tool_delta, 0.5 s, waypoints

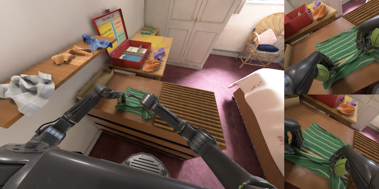R -5 581 362, -27 96 -8, 30 16 94, 0, tips 15 45 121, 20 56 125, 4 55 123, -12 51 121, -27 54 109. L -138 581 394, 16 96 -23, -31 -17 -94, 0, tips 16 -42 122, 21 -56 124, 4 -59 124, -13 -65 121, -27 -56 109. Base. Head 12 50. Camera 1308, 0 77 64, 100 0 0

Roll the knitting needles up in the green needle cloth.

R499498500500500500500t502510496i500490496m500499500r500501500l500500500 L501502499500500500499t500499499i500501500m500500500r500501500l500500500 B500500500 E499500
